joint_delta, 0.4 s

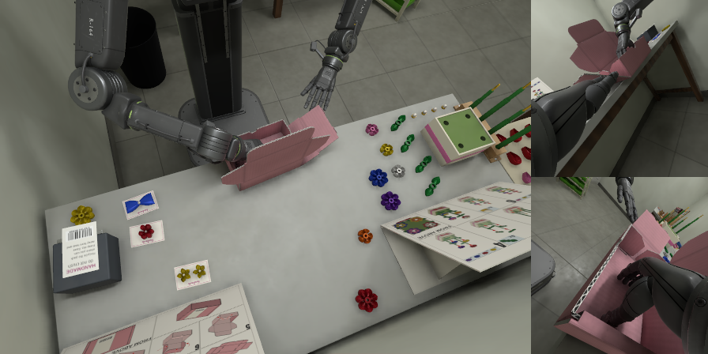R joints 42 31 -64 92 78 -61 -50, 445 -34 794, 1 2 -100, -5 100 2, 64, tips 12 -2 104, 17 76 106, 3 75 105, -11 77 102, -23 77 91. L joints -37 66 -17 120 -9 4 53, 306 220 781, 24 -35 -91, -72 57 -41, 24, tips 47 -87 63, 24 -122 80, 4 -126 89, -14 -122 82, -34 -105 70. Torso joints 733. Base. Camera 794 -175 1584, -32 19 -93, 34 94 7

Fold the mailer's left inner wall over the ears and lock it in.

R495496497488501504490481t501516500i500495500m500499500r500500500l500501500 L462435553440574643554498t500500500i499501501m500501500l500500501 B500500500
